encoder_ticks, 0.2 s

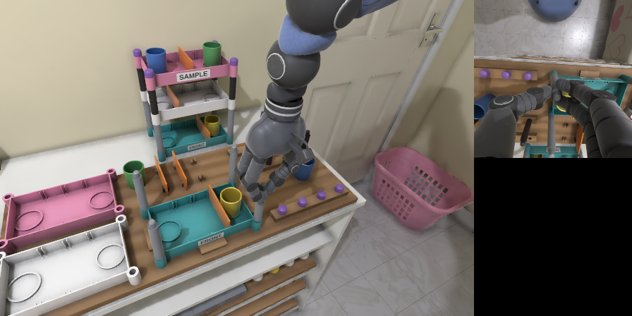R joints 126 46 -123 131 -68 14 102, 591 -234 154, 2 3 -100, 36 93 3, 3, tips 0 -13 174, 15 13 176, -15 13 177. Torso joints 600. Base. Camera 383 116 577, 48 -58 -66, -74 -67 6
3485,2569,647,3533,1270,2207,3206,3,0,-13,174,15,13,176,-15,13,177,600,0,0,2048

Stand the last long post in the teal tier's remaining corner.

3480,2569,646,3532,1272,2201,3206,0,0,9,163,15,-5,168,-15,-7,168,600,0,0,2048
